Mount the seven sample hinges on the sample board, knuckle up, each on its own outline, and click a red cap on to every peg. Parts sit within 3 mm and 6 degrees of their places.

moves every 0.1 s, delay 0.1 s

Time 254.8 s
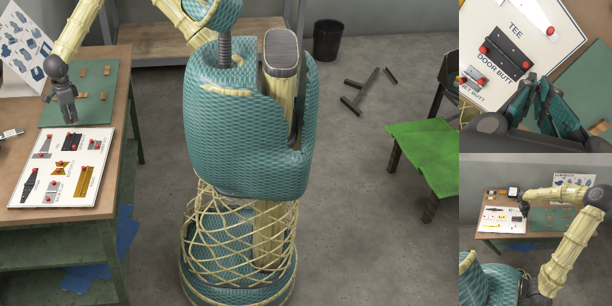C542 R342778615499600501449499586008e402654696

R520500440500497500500e487494456
R520500440500497500500e488496455
R520500440499497500500e490497454
R520500441499497500500e491498454
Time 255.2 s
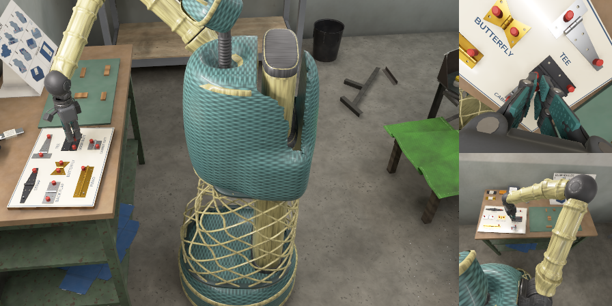C542 R352778589500600501446499584008e396651675

R519500442499498500500e492499454
R518500444499498500500e494500456
R517500448499498500500e496502459
R516500454499498500500e497503462
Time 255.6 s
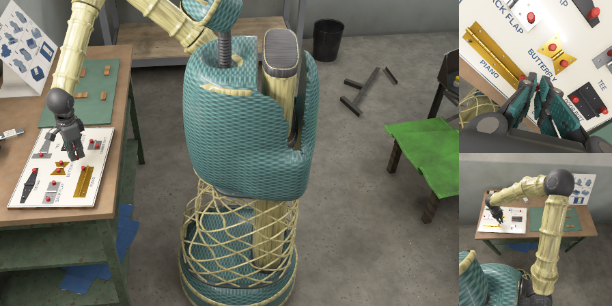C542 R360778564500600501443499582008e393651655

R514500457499498500500e498503466
R513500461499498500500e498504469
R512501466500498500500e499504472
R511502471
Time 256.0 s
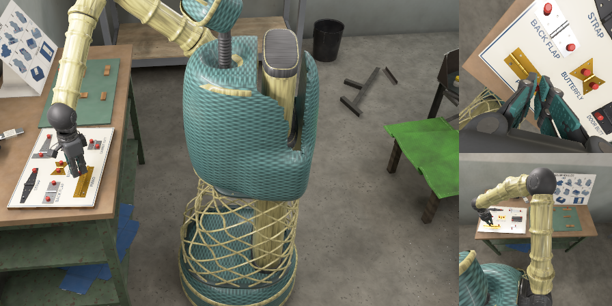C542 R367779544500600500440500580008e392652639

R508503475
R506504480
R504506486
R503507493
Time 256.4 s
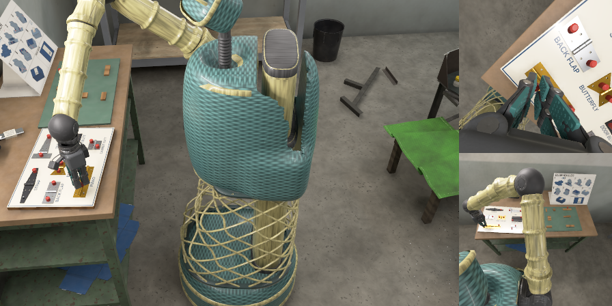C542 R370780533500600501440499580008e392653628

R501507498
R500504501
hold
R500500500
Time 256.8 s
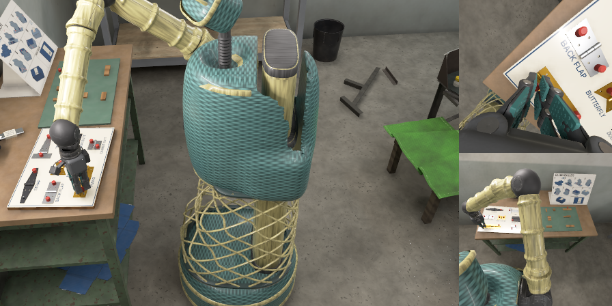C542 R371783531500600500440500580008e392654626

hold
hold
hold
R500500501
hold
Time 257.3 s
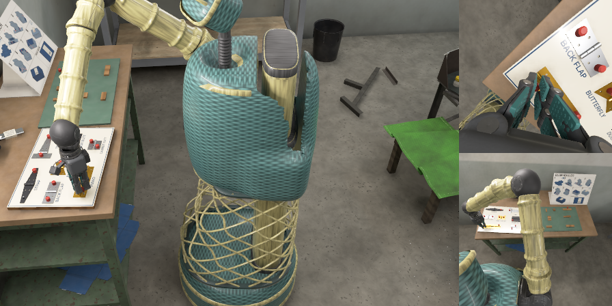C542 R371783531500600500440500580008e392654626

hold
hold
R500502500
R500505500
R500507500e496505500
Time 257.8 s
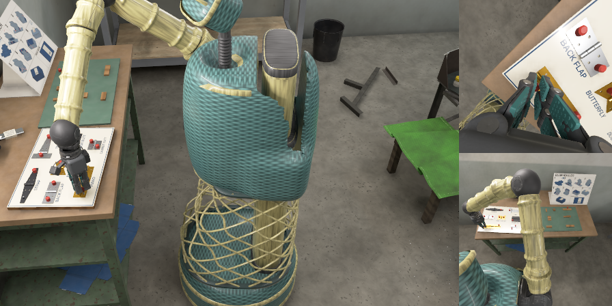C542 R371783532500600500440500580008e392654626

R500507500
R500505500
hold
hold
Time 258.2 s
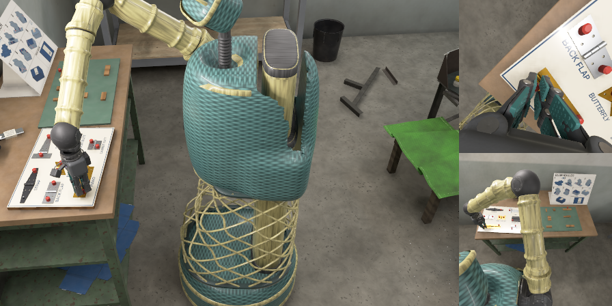C542 R371786532500600500440500580008e391656625

hold
R500504500
R500509500
R500511500
R500513500
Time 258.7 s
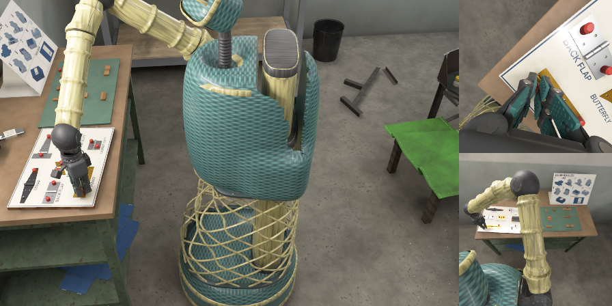C542 R371787532500600500440500580008e391656624

R500514500
R500513500
R500509500
R500504500
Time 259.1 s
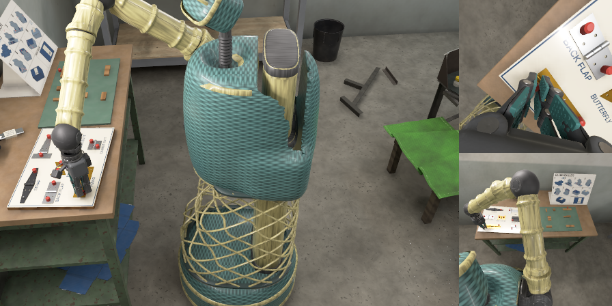C542 R371787532499600500440500580008e391656624

R500500500
R500498500
R500497500
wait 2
R500497500500500500512
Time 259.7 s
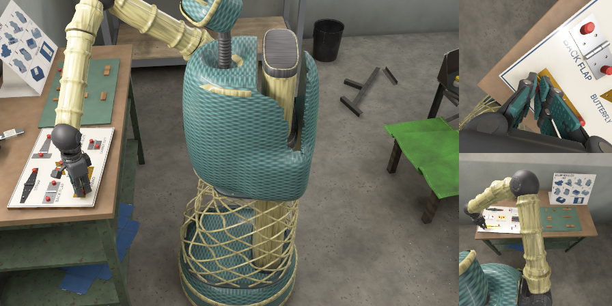C542 R371787532500600500440500580008e391656624

hold
hold
hold
hold
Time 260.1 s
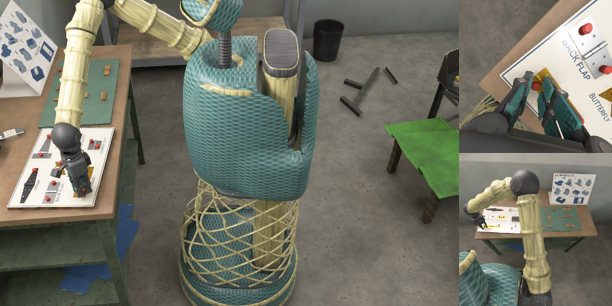C542 R371786532500600500440500580020e391656625

hold
hold
R499491502500500500504e500498508
R498483507
R492483522500501500500
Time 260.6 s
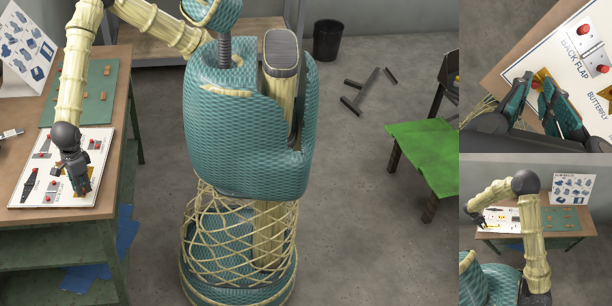C542 R371784532500600500440500580024e391655626

R486488538500502500500
R480494552500504500500e500494546
R478498559500505500500e499497551
R478500561500505499500e502497551
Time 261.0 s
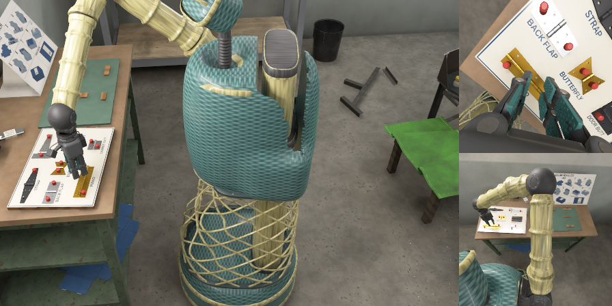C542 R364779550500600500443500582024e392652640

R478499561500505500500e505498549
R478500561501505500500e506499548
R477500561501506500500e507501547
R477500561501506500500e509502546
